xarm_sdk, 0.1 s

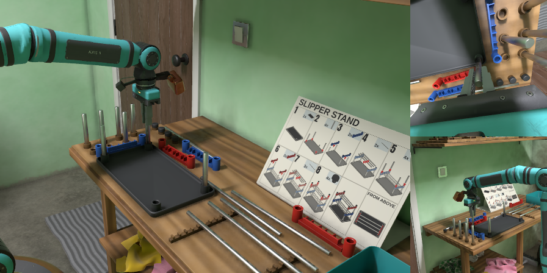R 572 272 128, 0 0 -100, -36 93 0, 15. Base. Camera 428 -1048 671, 23 88 -41, 97 -25 2
arm.set_servo_cartesian([572.2, 272.3, 128.3, 179.9, 0.2, -158.7])
arm.set_gripper_position(115)
base.move(0.0, 0.0, 0.0)

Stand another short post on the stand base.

arm.set_servo_cartesian([572.6, 272.4, 120.9, 179.9, -0.1, -158.7])
arm.set_gripper_position(0)
